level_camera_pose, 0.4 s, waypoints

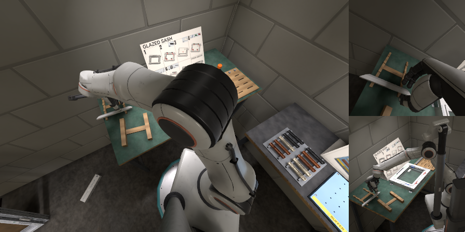R -319 606 407, 4 99 -11, -21 12 97, 30, tips 21 41 177, 34 93 178, 9 92 178, -14 57 94, -30 56 84. Base. Camera 698, 0 87 49, 100 0 0
R420652352504599489479512597030t500500500i500500500m500500500r500500500l500500500 B500500500

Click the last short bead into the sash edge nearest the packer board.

R409657350503600491461510592031t500499500
